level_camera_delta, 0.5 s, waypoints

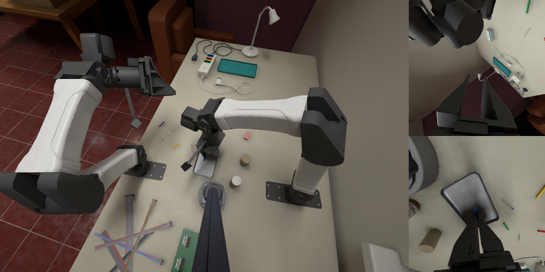R 5 588 236, 4 100 9, -87 -1 50, 5. L -107 370 364, 88 33 35, -47 68 56, 30. Camera 1388, 0 87 49, 100 0 0

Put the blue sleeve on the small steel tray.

R499514498500500500495 L500500500501499500500
